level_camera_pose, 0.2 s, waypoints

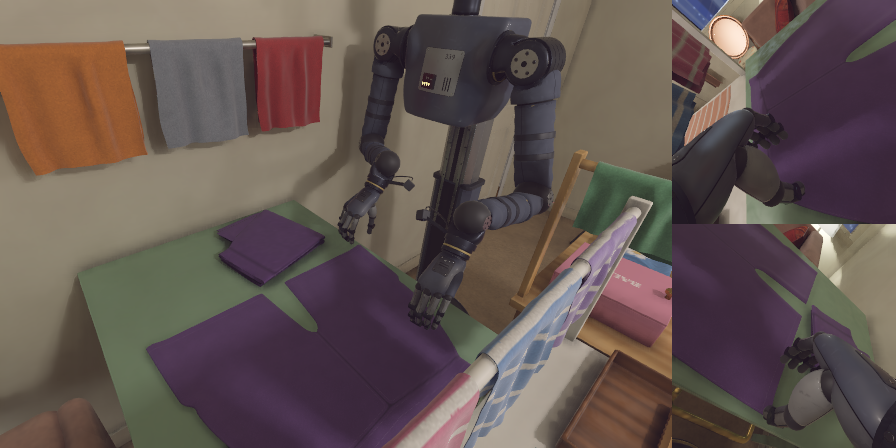R 88 569 864, 0 100 0, -77 0 -64, 61, tips 15 9 124, 21 85 125, 4 85 125, -12 86 122, -28 87 109. L 212 558 557, 0 100 0, 67 0 74, 61, tips 15 -9 124, 21 -85 126, 4 -85 125, -12 -86 122, -28 -88 109. Base. Camera 1441, 1 53 85, 100 -3 0
R522642466500600500423500436061t500500500i500500500m500500500r500500500l500500500 L553639389500600500567500574061t500500500i500500500m500500500r500500500l500500500 B500500500

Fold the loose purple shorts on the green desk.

L556640382500600498567501574061
